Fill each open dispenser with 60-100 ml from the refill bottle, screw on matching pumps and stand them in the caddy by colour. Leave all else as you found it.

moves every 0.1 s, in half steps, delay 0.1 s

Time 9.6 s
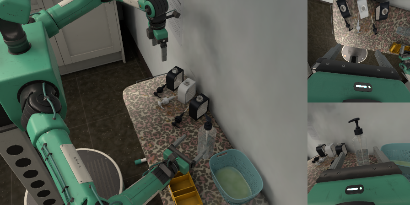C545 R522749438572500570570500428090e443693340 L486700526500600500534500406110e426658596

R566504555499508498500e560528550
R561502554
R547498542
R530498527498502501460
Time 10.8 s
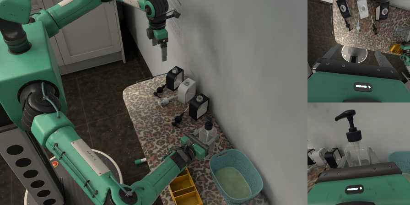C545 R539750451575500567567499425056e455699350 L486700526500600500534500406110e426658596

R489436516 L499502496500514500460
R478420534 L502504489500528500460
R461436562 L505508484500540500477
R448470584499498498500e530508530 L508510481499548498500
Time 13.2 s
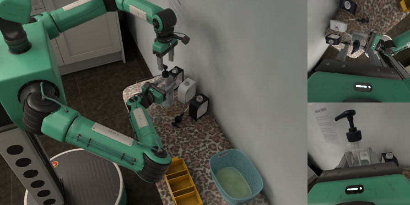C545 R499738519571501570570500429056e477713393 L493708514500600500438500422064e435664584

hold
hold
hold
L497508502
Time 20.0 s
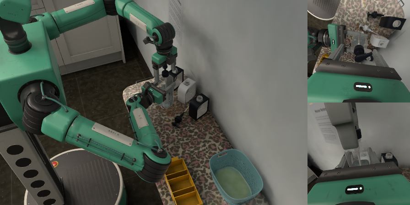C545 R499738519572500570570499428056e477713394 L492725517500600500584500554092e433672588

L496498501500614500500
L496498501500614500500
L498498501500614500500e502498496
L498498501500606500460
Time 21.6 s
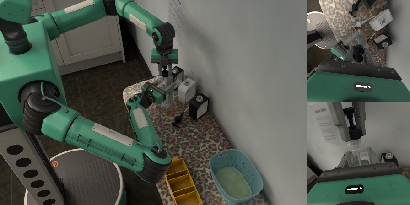C545 R499738519572500570570499428056e477714394 L492725517500600500599500510031e433672588

L496496501502394499500
L497498500502394499500
L497498500500394500500
R498498501498500501500 L497498500500394500500
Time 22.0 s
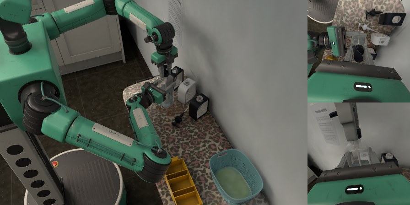C545 R499738519571500570570499429056e477714394 L492725517500600500571500570031e433671588

L496498501500394500500
L497498500503394500500
L497498500503394500500
L497498500500396500500
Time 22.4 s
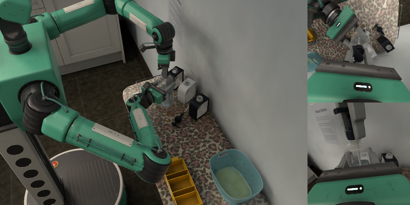C545 R499738519571500570570500429056e477714393 L492724517500600500493500600031e433670588

L496498501500396500500
L496496501501394502500
L497498500503394500500
L497498500503394500500e504490492
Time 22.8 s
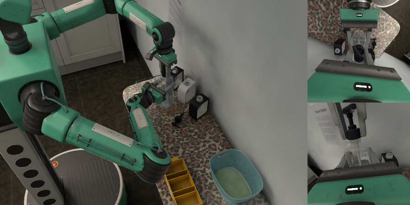C545 R499738519571500570570500429056e477714393 L492724517500600500426500567031e433669588

L497498500500394500500
L497496500500400500500
L497494500501436502500
L497488500
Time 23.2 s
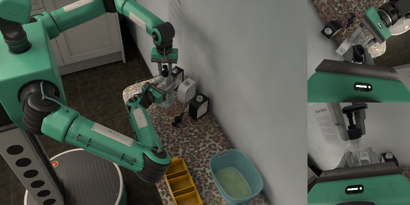C545 R499738519571500570570500429056e477714393 L492724517501600500400501508031e433668589

L496490498500496500500
hold
hold
hold
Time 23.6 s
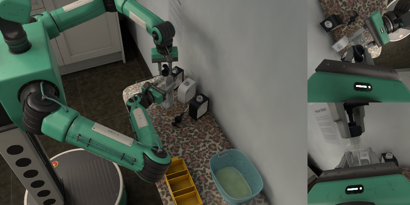C545 R499738519571500570570499429056e477713394 L492723517500600500400500497031e433667588

L498480501
L497460500
L496428501
R497496500 L497404502
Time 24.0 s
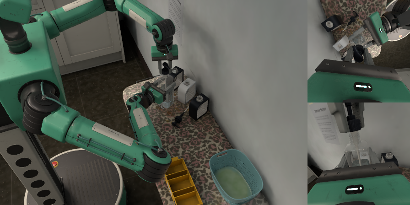C545 R499739519571501570570499429056e477713394 L492719517500600500400500497031e433665588

L498388501
L497386500
L497384500
L497384502
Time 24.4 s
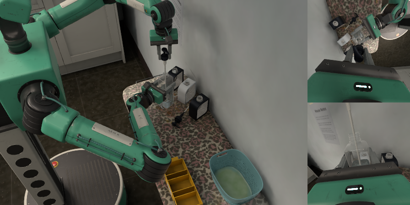C545 R499738519571501570570499429056e477713394 L492698517500600500400500497031e432654586

L495390504500504500500e484430479
R499498498498500501500 L490404510500514500500e479428486
R506500495492502509500 L472438533502548499500e473462520
R514502489486506518500 L454476559500582500500e461484554
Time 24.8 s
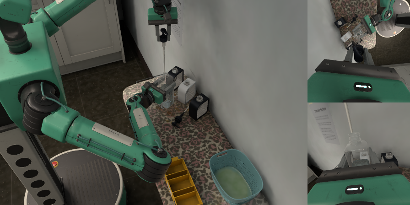C545 R499739518572502570570499428056e478712393 L491674518500600500400500505031e427638585

R520506487478508527500 L445500576500602500500e455502574
R525506484473510530500 L443504578500608500500e454512575
R527508480472510533500 L444512572500608500500e451510572
R526512475472510533500 L446520568501608502500e453520568
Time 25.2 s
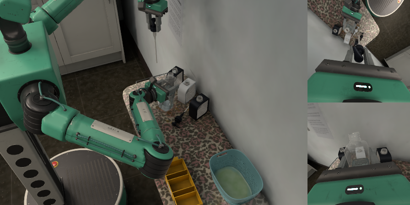C545 R503740516573524564566501425056e480704393 L481673531501600500423500564031e419639596

R526512475472510533500 L450528563501608502500e459538566
R525514476472508533500 L453542560498608501500e464556562
R525516476472508533500 L456552558498608501500e465558556
R524518475472508533500 L458562554500610500500e466560551
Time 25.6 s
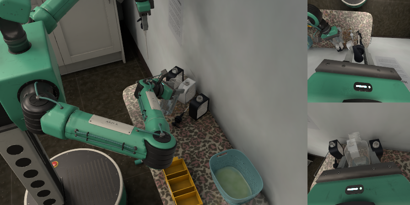C545 R509743511567552553561501421056e483692394 L471680544501600500490500600031e409645610

R519518476474506532500 L462568549502608499500
R518516477476504531500 L463572548500608500500
R519518478476504531500 L463574548500608500500
R520520477476504531500 L462574549500608500500
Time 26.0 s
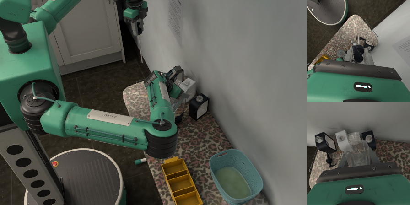C545 R514747506554575539558500418056e485682396 L463694555501600500564500577031e400658621

R519520476478502531500 L460574547500608500500e451548534
R518520477478502531500 L462572546500608500500
R516522475478502531500 L462572546500608500500
R518522477477502530500 L463574548500608500500
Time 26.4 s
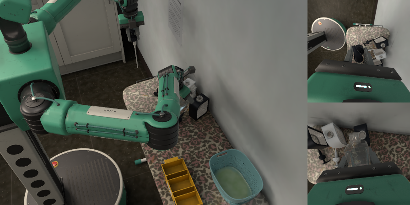C545 R518753502533592523557500418056e486677402 L454712567501600500600499500031e386672631

R516520481480500527500 L463574548500608500500e444540525
R512514483482500523500 L465568544500602500500e446526521
R506506488491500514500 L471552532500580500500
L480534520500554500500
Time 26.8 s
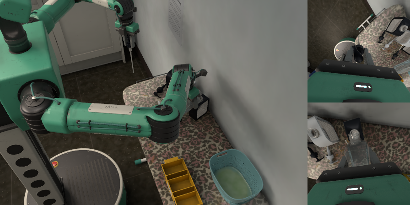C545 R522757498515598510557500418056e487678407 L447727576500600499574499432031e374678635

L490514510500528500500
R498496497498502501500
L499498498
hold
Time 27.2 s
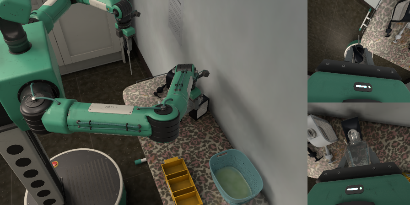C545 R522757498514598510556500417056e487678407 L445731578500600499560499420031e372679636

hold
hold
hold
hold
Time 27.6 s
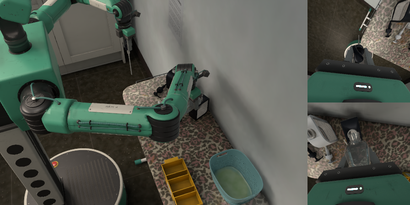C545 R522757498514598510556500417056e487678407 L445731578500600499560499420031e372679636

R498498497 L501496494
hold
hold
R498496497
